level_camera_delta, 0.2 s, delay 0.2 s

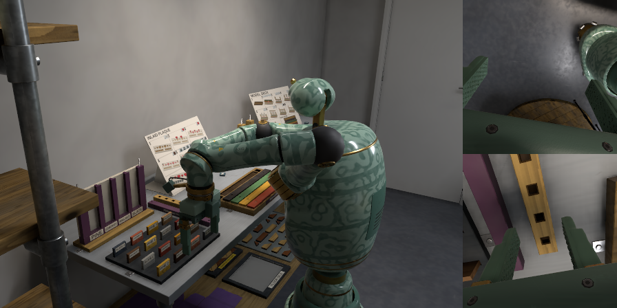R -120 762 1525, 0 100 1, 51 0 86, 48. L -74 564 899, 0 100 -1, 53 1 85, 110. Base. Camera 839, 0 35 94, 100 0 0

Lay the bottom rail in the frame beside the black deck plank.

R499522500500500500500 B500500500
